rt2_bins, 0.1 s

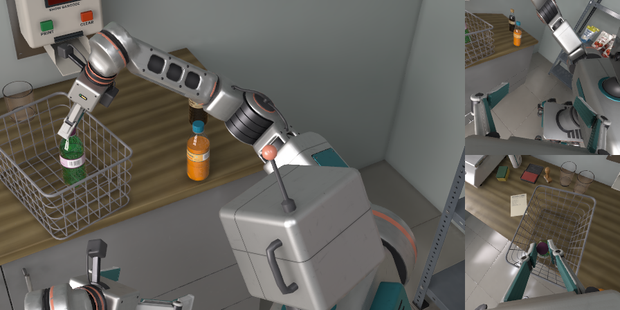R 819 -225 247, 47 6 -88, 14 -99 0, 26. L 436 79 244, -13 -80 -58, -99 6 14, 144. Camera 14 744 1243, 29 -69 -66, -91 -42 4

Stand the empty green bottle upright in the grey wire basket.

0 128 128 118 128 128 128 212 128 128 128 128 128 128 0
